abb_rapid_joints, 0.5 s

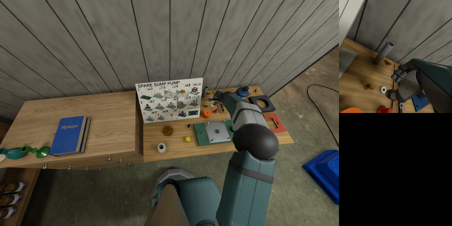R joints -66 60 69 13 0, 344 671 924, 0 1 -100, 41 91 1, 32, tips 15 24 124, 23 70 125, 6 70 125. Torso joints 703. Base. Head 83 62. Camera -52 238 1635, 6 47 -88, 99 -12 0
MoveAbsJ [-65.9,59.7,69.4,13.1,0.2], vmax, fine, tool0;
g_MoveTo 31.6;
Set_thumb [15.3,23.5,124.3];
Set_index [23.5,70.5,125.1];
Set_middle [6.2,69.8,124.9];
Set_torso [702.7];
Set_base [0.0,0.0,0.0];
Set_head [83.1,61.9];

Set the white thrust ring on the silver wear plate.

MoveAbsJ [-65.5,61.8,67.3,12.9,0.0], vmax, fine, tool0;
g_MoveTo 31.8;
Set_thumb [14.8,23.2,123.8];
Set_index [23.4,70.6,125.2];
Set_middle [6.1,69.9,124.9];
Set_base [0.1,0.0,0.0];
